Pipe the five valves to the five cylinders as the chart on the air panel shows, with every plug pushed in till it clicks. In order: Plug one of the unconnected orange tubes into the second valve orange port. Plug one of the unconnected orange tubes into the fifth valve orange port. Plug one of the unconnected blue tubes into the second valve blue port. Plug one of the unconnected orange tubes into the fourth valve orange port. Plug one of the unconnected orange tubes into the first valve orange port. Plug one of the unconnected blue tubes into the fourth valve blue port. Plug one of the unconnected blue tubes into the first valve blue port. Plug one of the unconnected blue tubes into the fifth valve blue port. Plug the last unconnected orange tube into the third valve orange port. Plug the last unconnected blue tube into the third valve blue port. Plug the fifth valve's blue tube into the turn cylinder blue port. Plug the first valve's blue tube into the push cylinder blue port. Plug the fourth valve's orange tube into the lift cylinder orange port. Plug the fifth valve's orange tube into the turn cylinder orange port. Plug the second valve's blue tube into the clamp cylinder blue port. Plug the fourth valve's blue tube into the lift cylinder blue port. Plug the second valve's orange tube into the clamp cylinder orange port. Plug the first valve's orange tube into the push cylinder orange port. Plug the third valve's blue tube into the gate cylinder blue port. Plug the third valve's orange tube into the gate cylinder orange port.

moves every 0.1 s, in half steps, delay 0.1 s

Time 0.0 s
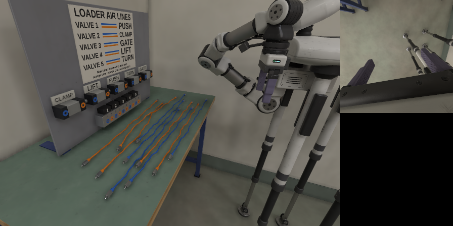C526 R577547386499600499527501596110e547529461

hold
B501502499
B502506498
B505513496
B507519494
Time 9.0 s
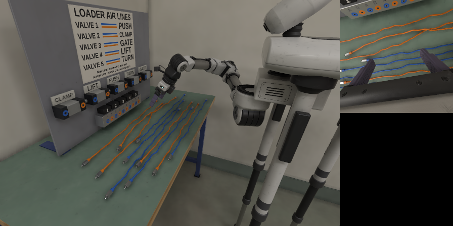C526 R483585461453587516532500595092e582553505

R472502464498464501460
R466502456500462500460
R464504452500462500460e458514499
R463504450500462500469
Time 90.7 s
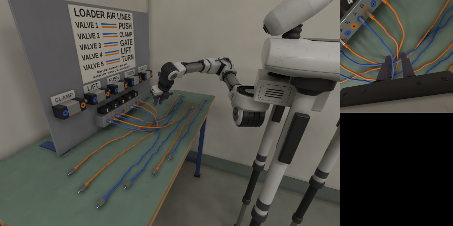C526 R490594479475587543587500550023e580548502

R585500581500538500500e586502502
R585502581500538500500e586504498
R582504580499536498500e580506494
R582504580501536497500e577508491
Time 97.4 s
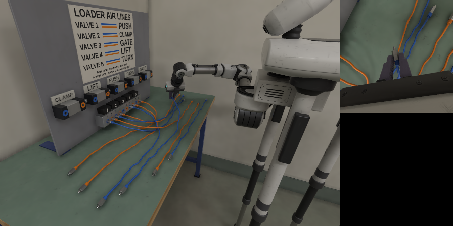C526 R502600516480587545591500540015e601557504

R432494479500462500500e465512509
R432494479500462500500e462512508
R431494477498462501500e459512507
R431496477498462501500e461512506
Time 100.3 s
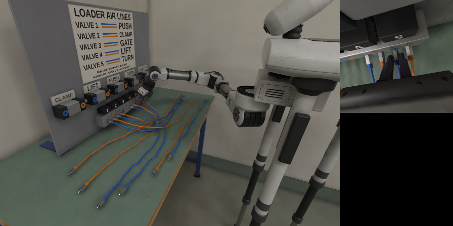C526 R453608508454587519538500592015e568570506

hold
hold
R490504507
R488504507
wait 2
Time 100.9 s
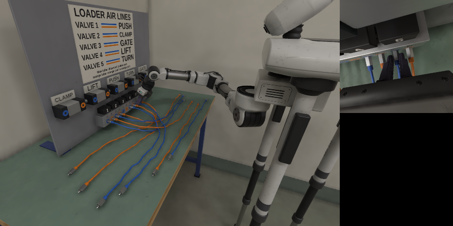C526 R453608508455587518538500593015e567570506

R495502504e504494500
R503500501
R504500498
hold
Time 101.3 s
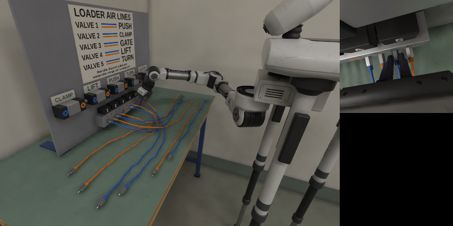C526 R453608508454587519538500592015e568569506

hold
R502498499500500500515
R502498499500500500508
hold
hold
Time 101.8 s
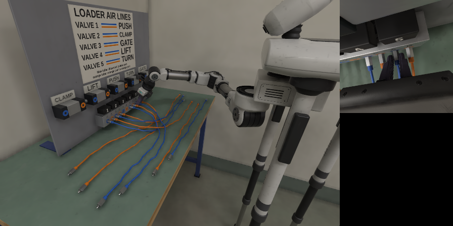C526 R453608508453586519538500592027e569569506

R504492498
R507478495
R516462482
R531454465
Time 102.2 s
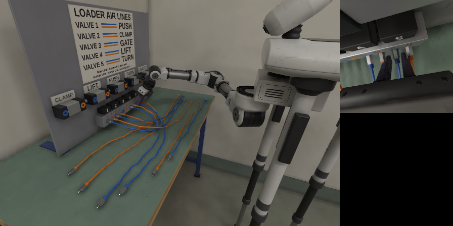C526 R454605507453586519538500592023e570567506

R547456447499496498500e533472501
R557464430500486500500e545478502
R559476416498476501500e547492504
R558486407497468499500e545502504
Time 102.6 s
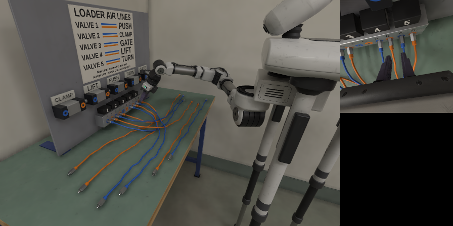C526 R464596494452586517532500595023e579563507

R553492401499462498500e532510504
R546494395500460500500e520510502
R538498392498462501500e509506500
R532498388497462499500
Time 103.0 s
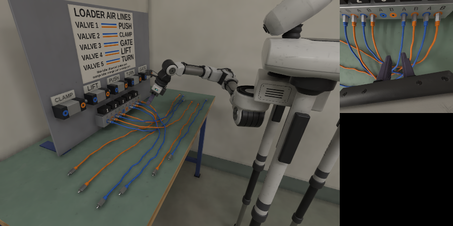C526 R474594473450586504507499600023e584564507

R528498388499460498500
R525498387499460498500
R521498386498462501500e462502497
R518500385498462501500e455498496
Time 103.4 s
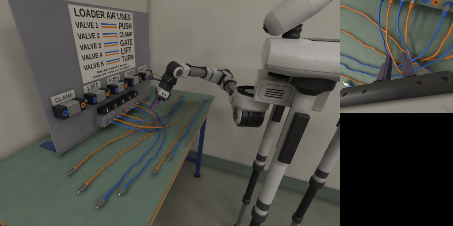C526 R480594450451587490479500598023e578565507

R516500386500462500500e445496493
R516500386499462498500e434498489
R514500387497462499500e430496484
R514502387498462501500e426496480
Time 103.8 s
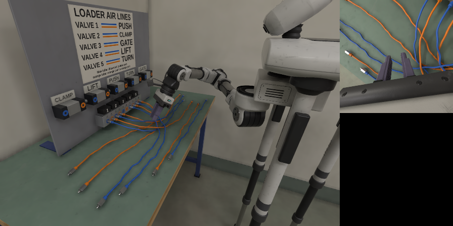C526 R483594426456587477453500588023e565564505

R516506386500462500500e420496476
R517510388500462500500e417496468
R516516391500462500500e418498466
R517522393498462501500e417506460
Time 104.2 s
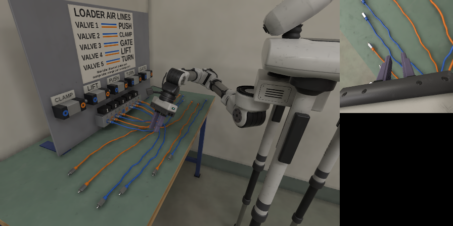C526 R486596402464587466431500572023e547563498

R517528399497462499500e421514458
R517536412499462498500
R515538435500466500500
R511536456498470501500
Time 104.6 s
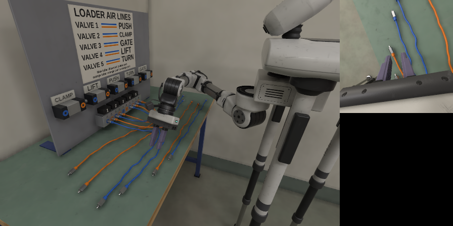C526 R489602382475587457413500550023e532567490

R507526475498480501500
R504512489
R502502499500498500500
hold
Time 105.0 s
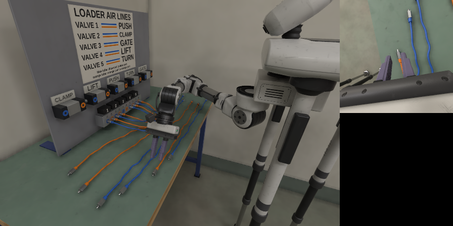C526 R491607377480587454408500540023e530570489

hold
R497516499
R496532500
R494544501500498500500e501514502
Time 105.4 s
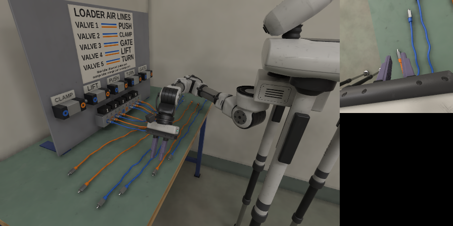C526 R490609377481587454408500539023e529572489

R496548500e502516504
R498546501500498500500
R500540500500498500500
R500532500
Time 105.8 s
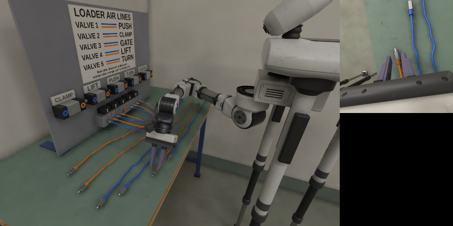C526 R490619377481587454408501538023e530576489

R500524500
R500512500
hold
hold
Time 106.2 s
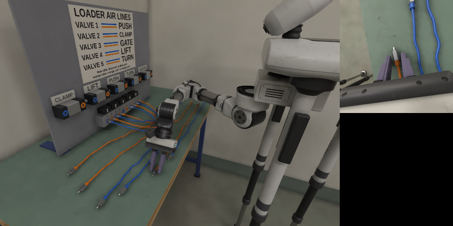C526 R489622377481586453407500538023e530578489

R500504500500498500478
hold
hold
R504504498501500497500
hold
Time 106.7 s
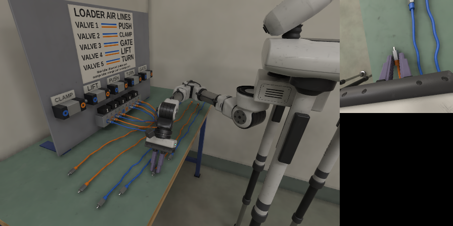C526 R489622377481586453407499537015e530578489

R502504499
R501496502
R499482507
R492464517500506500500
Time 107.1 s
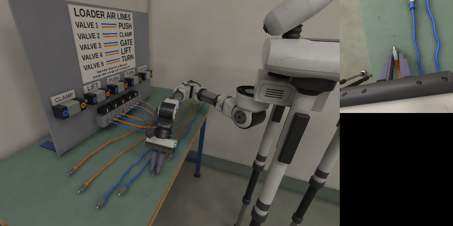C526 R489622377482587453407500537015e530578489

R486452528500516500500
R480450544500524500500e529466518
R475452559500532500500e544462527
R471456569500538500500
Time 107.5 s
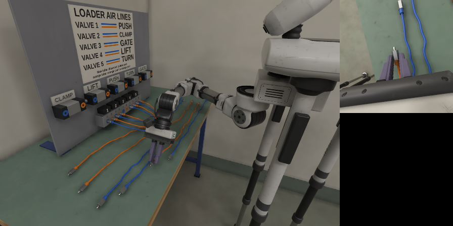C526 R486612385476587456413500549015e536571494

R469462574500538500500
R466470578500538500500
R465476580502538499500
R466480582502538499500e545480520
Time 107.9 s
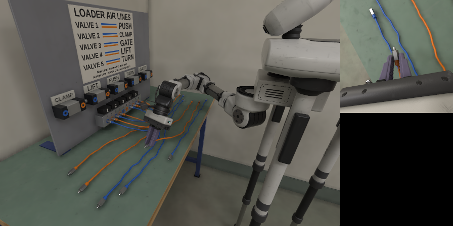C526 R480604401465587464430501571015e547567499

R467484584500538500500e547478517
R467488584500538500500
R467490584501538502500
R467492584503538501500
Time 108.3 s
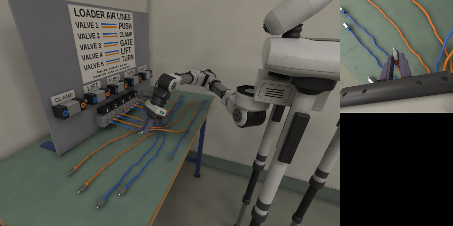C526 R473601418456587475452501588015e556564502

R467492586502540499500
R467494586500540500500e526482504
R467494586500538500500e523482503
R469494585502538499500e519484503
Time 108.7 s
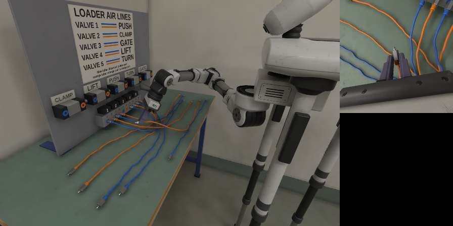C526 R466600437451587489479501598015e561561503

R469494585502538499500e511486500
R469496585501538502500e508488499
R470498587500538500500e506490499
R472498586502538499500e501488497
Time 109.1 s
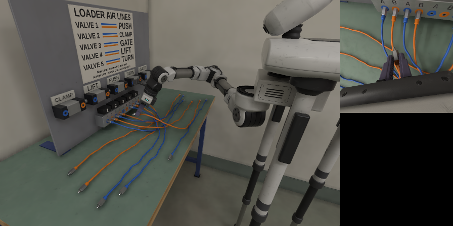C526 R460598455450587503506501600015e563559503

R472500586502538499500e496488495
R472508582503536501500e492496497
R474518577501530502500e493504499
R476528565500520500500e494508501
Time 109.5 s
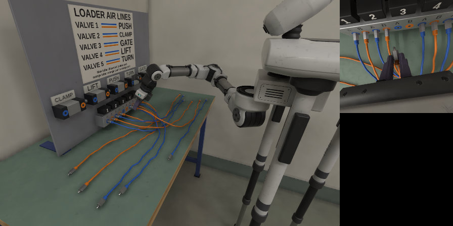C526 R454599473453587516533500595015e562558503

R477534547
R479534527
R484530513
R488518507
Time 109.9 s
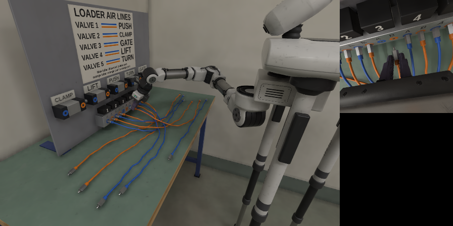C526 R449606482454587519538500592015e560562503

R494508502
hold
hold
hold
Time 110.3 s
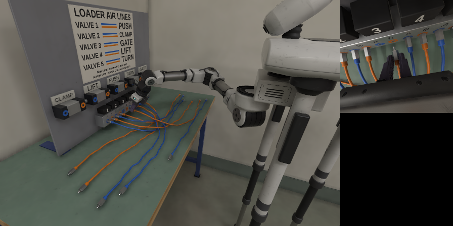C526 R448608482454587519538500592015e559562503

R495500504
R488500507
R485500506
R487500506
R489500505
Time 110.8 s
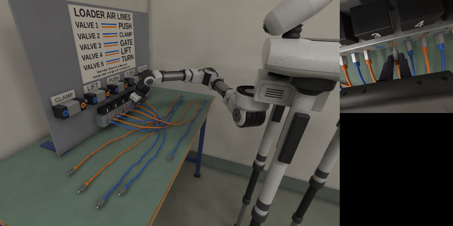C526 R446608483454587519538500592015e557563502

R489500505
R487502506
R485504506
R483504507
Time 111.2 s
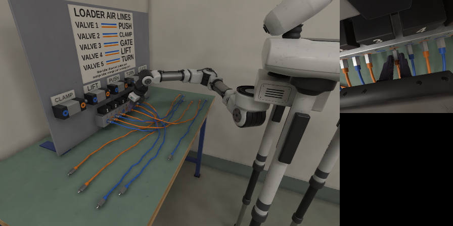C526 R444608484454587519538500592015e556564502

R482504508
hold
hold
R497502503
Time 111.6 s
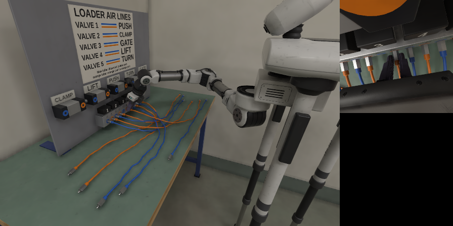C526 R443608485455587518538500592015e554564501

R503502501e510492502
R504500498e507492501
R504500498
hold
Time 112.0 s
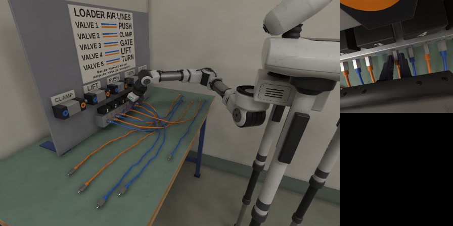C526 R443608485454587519538500592015e555563502

hold
R504500498500500500514
R504500498500500500508
hold
hold
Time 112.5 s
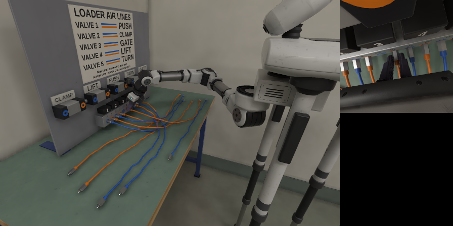C526 R443608484453586519538500593024e556563502

hold
hold
hold
hold
R500494500
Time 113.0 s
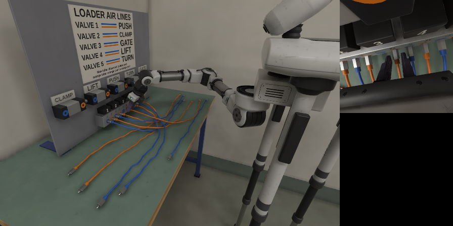C526 R444608484453587519538500592023e556563502

R503482497
R511468491
R523458483
R536458473500496500500
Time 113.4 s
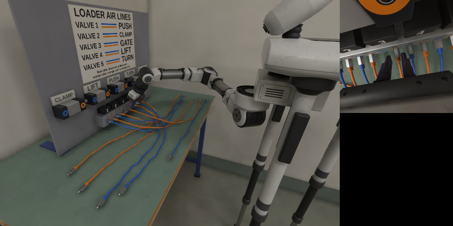C526 R446602482453586519538500592023e557560502

R549462461500486500500e537478506
R556472452500476500500e545486509
R559480446499468498500e549498512
R560488442499464498500e548512514
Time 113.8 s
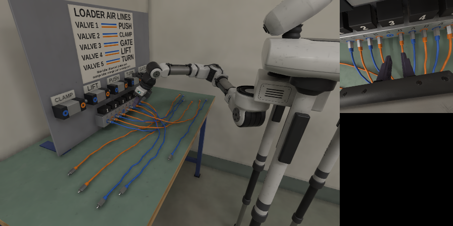C526 R457596473451586512523500597023e566558504

R556494439500462500500e542514512
R555496435498460501500e534516509
R550496430497460499500e527514508
R547496427499462498500
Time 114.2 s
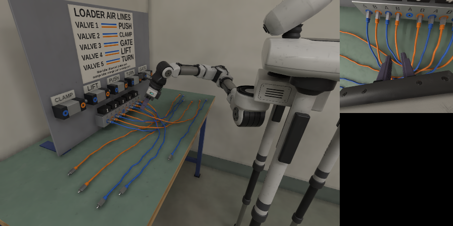C526 R469594459450586498496500600023e574560506

R544498424500462500500
R543498423500462500500
R541498423497462499500
R538500421497462499500e487514501
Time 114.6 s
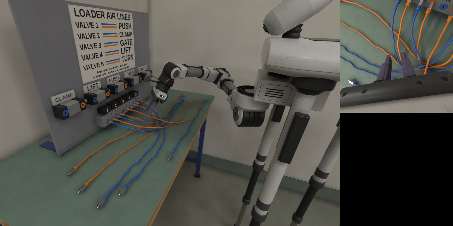C526 R478594443452587484469500595023e574564506

R535500420500462500500e480508498
R535500420500462500500e475508498
R536502421499462498500e469514498
R536506421499462498500e463514496
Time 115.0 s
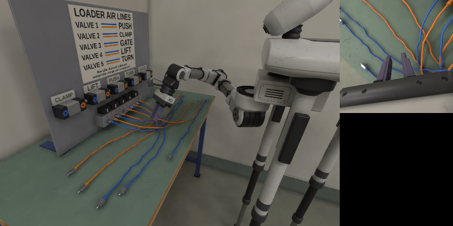C526 R485594426459587472444500583023e569566506

R536512421500462500500e460514493
R535518424498462501500e459518491
R535526426498462501500e460524493
R533532436500462500500e459526491
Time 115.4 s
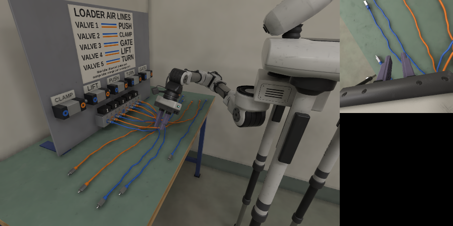C526 R492598410468587462423500564023e561570504

R531538445500462500500e463528490
R524536459499464498500
R517532473499470498500
R510522487500480500500
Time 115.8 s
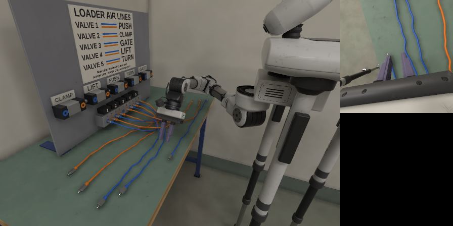C526 R497606401479587455410500543023e554576503

R505510496
R502502499
hold
hold
B496499500
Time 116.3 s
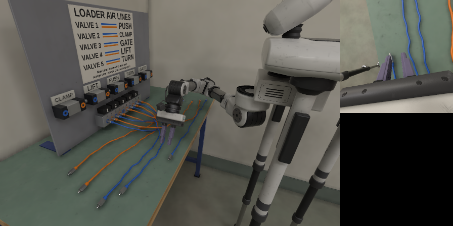C526 R498607400480587454408500539023e553577503

B487496500
B479493500
B480494500
hold
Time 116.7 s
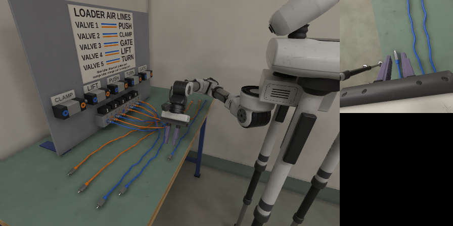C526 R506606399480587454408500539023e560577502

hold
hold
hold
hold
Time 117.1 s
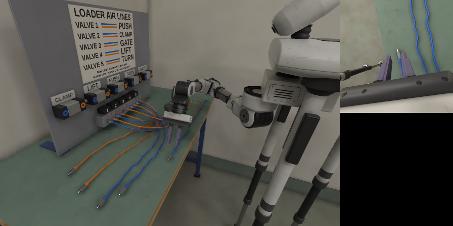C526 R505607399480587454408500539023e561577502

hold
R497516499
R496532500
R497544497
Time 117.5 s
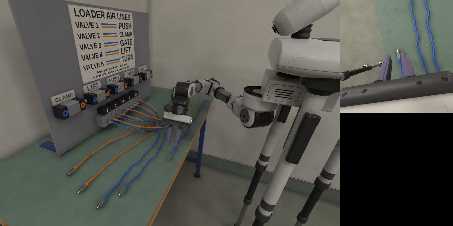C526 R505610399480587454408500539023e561579502

R497548499
R497546499
R498540501e504518500
R500532500e505512502
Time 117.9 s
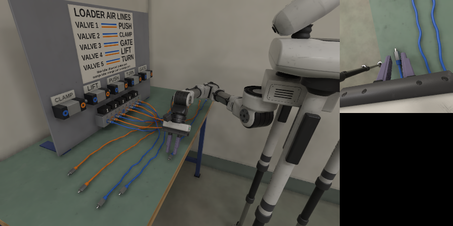C526 R504620399480587454408500539023e561584502

R500524500e506510504
R500512500500498500500e503506503
hold
hold
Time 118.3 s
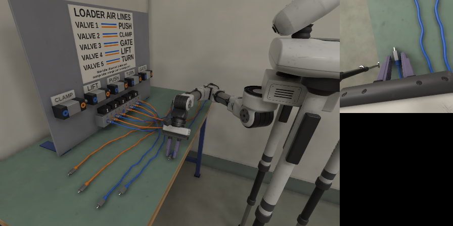C526 R504622399480587454408500539023e562586502

hold
R500504500500500500478
hold
hold
hold
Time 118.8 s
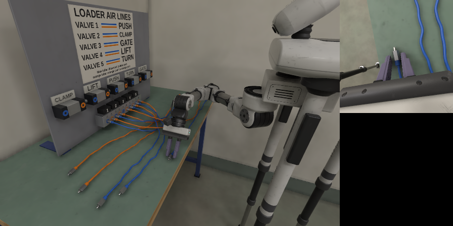C526 R504622399480586454408499539019e562586502

hold
hold
R502502499
R499490503
R496476506501502497500
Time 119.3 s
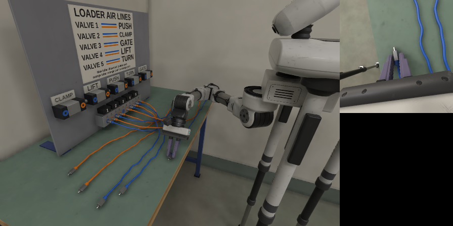C526 R504622399480586454408499539015e562585502

R488462514499510498500
R481454521500520500500
R471452534500528500500
R462452543500534500500e517456504
